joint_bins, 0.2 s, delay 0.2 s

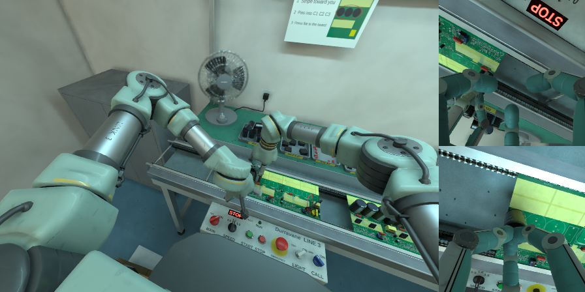R joints 89 0 -108 61 -106 82 -40, 576 74 131, 5 4 -100, -23 -97 -5, 0, tips 0 -5 143, 2 4 143, -7 2 143. L joints 99 24 -122 130 -156 84 -118, 448 110 150, 46 -9 -88, -74 50 -44, 36, tips 0 26 133, 23 -13 132, -22 -13 133. Torso joints 355. Base. Head 22 42. Camera 98 74 670, 69 26 -68, 38 -93 3

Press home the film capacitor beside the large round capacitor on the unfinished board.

131 130 129 132 128 129 130 102 128 128 128 127 128 128 128 128 128 128 128 128 129 127 129 129 65 128 128 128 128 128 128 128 128 128 128 128 128 128 128 128
